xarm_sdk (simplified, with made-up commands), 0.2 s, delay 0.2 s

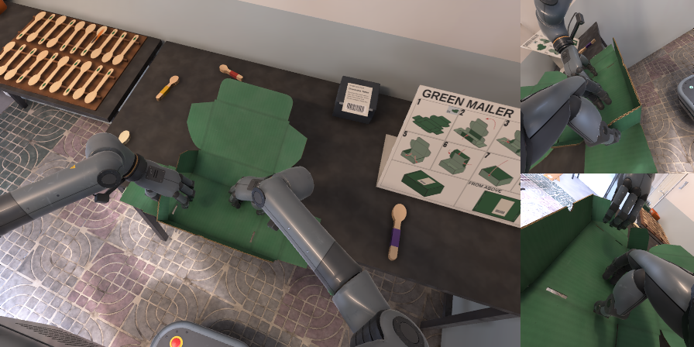R 540 -42 799, 0 0 -100, 12 99 0, 44, tips 17 16 123, 26 76 124, 6 77 124, -15 73 121. L 475 145 842, 2 -1 -100, -21 98 -1, 50, tips 16 -13 123, 27 -79 124, 6 -80 125, -16 -80 121. Base. Camera 210 -183 1659, 45 15 -88, 32 -95 0
right.set_servo_cartesian([539.5, -41.9, 798.7, 180.0, -0.1, 173.3])
right.set_gripper_position(394)
right.move_thumb(17.2, 15.6, 123.3)
right.move_index(26.2, 76.2, 124.4)
right.move_middle(5.6, 77.0, 124.2)
right.move_ring(-14.9, 72.6, 121.1)
left.set_servo_cartesian([474.8, 144.8, 842.2, -179.4, 1.2, -168.2])
left.set_gripper_position(442)
left.move_thumb(16.5, -13.2, 123.2)
left.move_index(26.5, -79.5, 124.4)
left.move_middle(5.6, -79.9, 124.6)
left.move_ring(-15.6, -80.3, 121.0)
base.move(0.0, 0.0, 0.0)

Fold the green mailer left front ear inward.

right.set_servo_cartesian([539.4, -44.1, 789.9, 180.2, -0.2, 173.4])
right.set_gripper_position(403)
right.move_thumb(16.2, 16.2, 123.4)
right.move_index(26.3, 78.2, 124.3)
right.move_middle(5.6, 76.8, 124.9)
right.move_ring(-14.6, 72.4, 121.0)
left.set_servo_cartesian([463.0, 101.0, 840.0, -179.6, 1.0, -179.6])
left.set_gripper_position(431)
left.move_thumb(17.0, -14.2, 123.3)
left.move_middle(5.6, -79.4, 124.7)
left.move_ring(-15.9, -80.2, 121.0)
